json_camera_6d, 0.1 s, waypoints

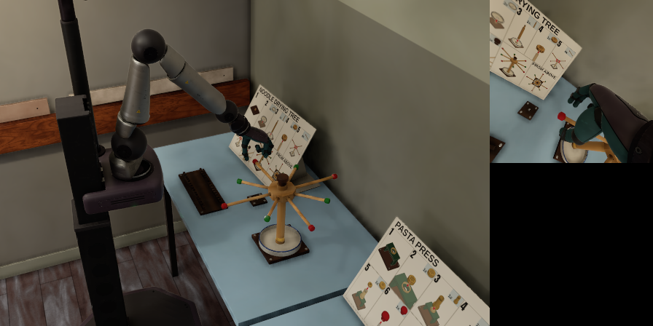R 39 -28 2022, 1 84 54, 92 -22 33, 54, tips 15 13 124, 24 81 125, 6 81 126, -10 40 66, -21 39 59. Base. Camera 2115, 0 -83 -55
{"arm": {"position": [0.039, -0.028, 2.022], "rotation": [-0.391, -0.500, 0.773, 0.920, -0.217, 0.325], "gripper": 0.054, "thumb": [0.015, 0.013, 0.124], "index": [0.024, 0.081, 0.125], "middle": [0.006, 0.081, 0.126], "ring": [-0.010, 0.040, 0.066], "little": [-0.021, 0.039, 0.059]}, "base": [0.000, 0.000, 0.000]}

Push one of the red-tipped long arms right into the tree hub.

{"arm": {"position": [0.037, -0.009, 2.041], "rotation": [-0.431, -0.489, 0.758, 0.902, -0.238, 0.359], "gripper": 0.054, "thumb": [0.015, 0.013, 0.124], "index": [0.024, 0.081, 0.125], "middle": [0.006, 0.081, 0.126], "ring": [-0.010, 0.040, 0.065], "little": [-0.022, 0.039, 0.060]}, "base": [-0.001, -0.001, 0.000]}
